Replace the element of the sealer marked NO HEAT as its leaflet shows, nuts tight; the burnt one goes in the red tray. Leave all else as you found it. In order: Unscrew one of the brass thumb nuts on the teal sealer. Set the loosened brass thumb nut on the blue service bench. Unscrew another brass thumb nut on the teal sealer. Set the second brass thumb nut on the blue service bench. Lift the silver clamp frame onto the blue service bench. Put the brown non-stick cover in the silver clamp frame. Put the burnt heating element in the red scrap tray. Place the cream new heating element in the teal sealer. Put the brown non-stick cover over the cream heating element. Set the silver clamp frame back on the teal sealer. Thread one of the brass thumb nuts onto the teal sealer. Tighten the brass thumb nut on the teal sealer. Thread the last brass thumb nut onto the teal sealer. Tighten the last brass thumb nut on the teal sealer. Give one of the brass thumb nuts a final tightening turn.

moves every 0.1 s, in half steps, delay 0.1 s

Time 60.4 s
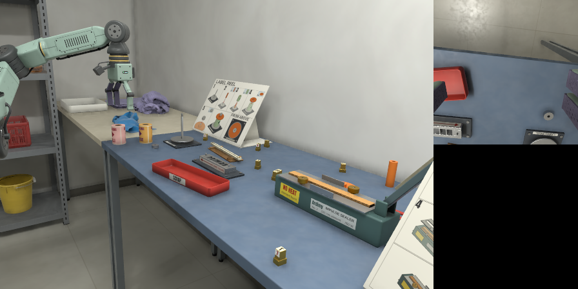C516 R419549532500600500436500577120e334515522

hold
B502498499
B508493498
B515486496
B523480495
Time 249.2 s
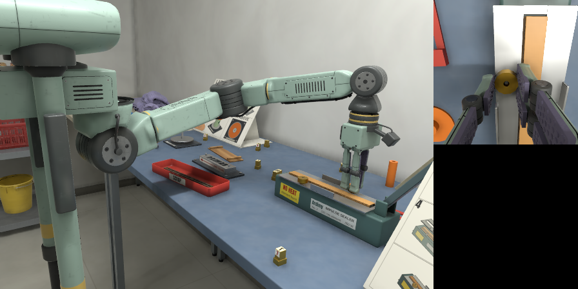C516 R586577440500600500407500464024e509533485

R499502497500616500500
R498502496500620500500
R497502498500616500500
R498502499500618500500e501494498
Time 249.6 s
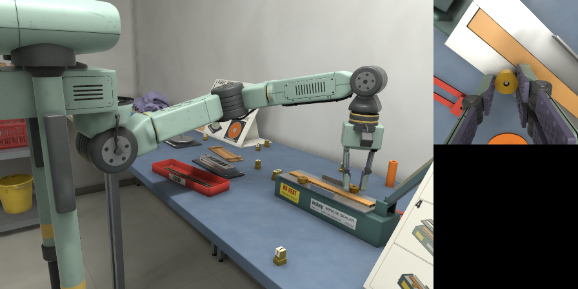C516 R586577440500600500413500549024e510535485

R498502499502618501500
R498502499502618501500
R498502499500618500500
R498502499501618503500
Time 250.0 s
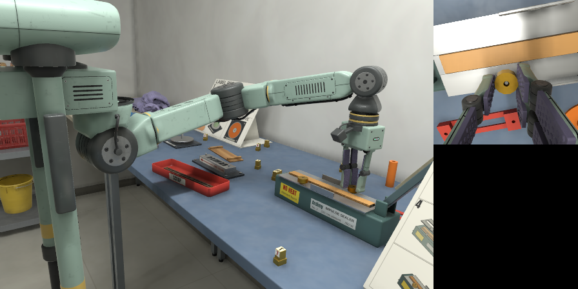C516 R586577440501600500483500598024e510536485

R498502499502606501500
R498502499500568500500
R500502500500526500500
hold
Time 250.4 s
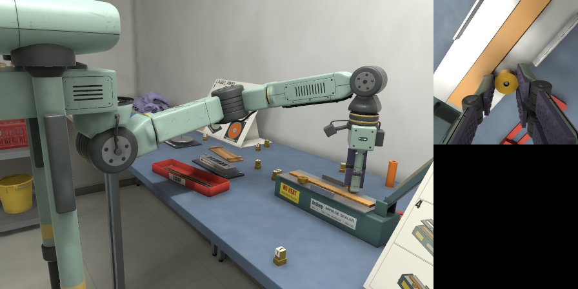C516 R586577440500600500533500594024e510537485

hold
R500502500500500500510
R500502500500500500509
hold
hold
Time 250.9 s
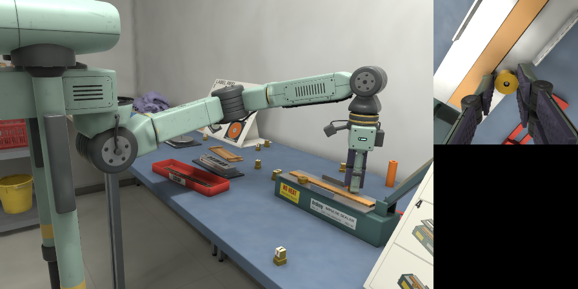C516 R586577440500600500533500594034e510537485

R500498500500492500500
R500500500500452500500
R500500500500408500500
R500500500500388500500
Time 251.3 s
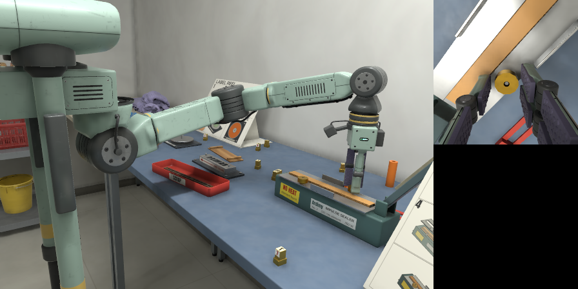C516 R586577440500600500509500600034e510536485

R500498500500386500500
R500500500500384500500
R500500500500386500500
R500500500500386500500
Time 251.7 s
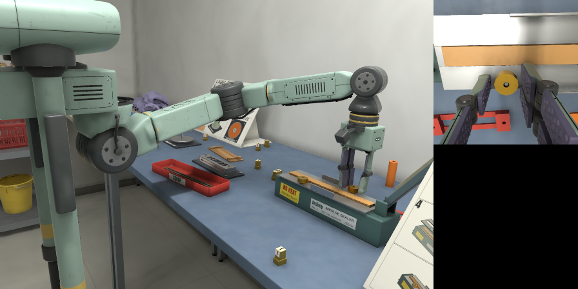C516 R586577440500600500430500571034e510533484

R500500500500384500500
R500500500498386499500
R500500500498386499500
R499500502500386500500
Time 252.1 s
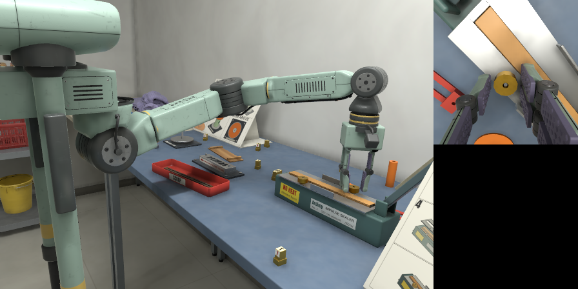C516 R586577440500600500402500481034e509531484

R500498500500386500500
R500498500500386500500
R500500500500384500500
R502500501500386500500
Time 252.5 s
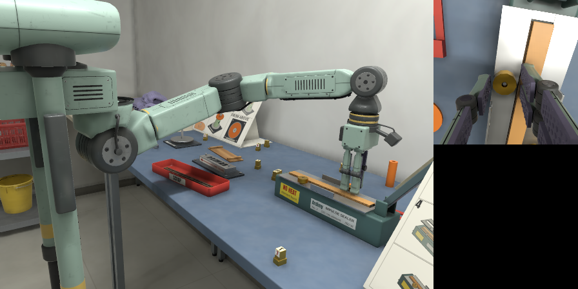C516 R586577440500600500442500419034e508527484

R500500500500384500500
R500500500500386500500
R500500500500388500500
R500500500500386500500
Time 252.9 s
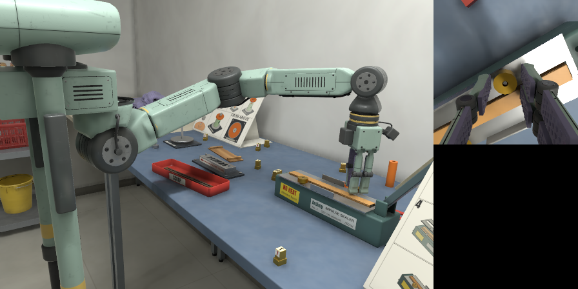C516 R586577440500600500524500403034e507524483

R498500499500382500500e497490498
R500500500500384500500e501506503
R500500500500386500500
R500500500500386500500e500500500
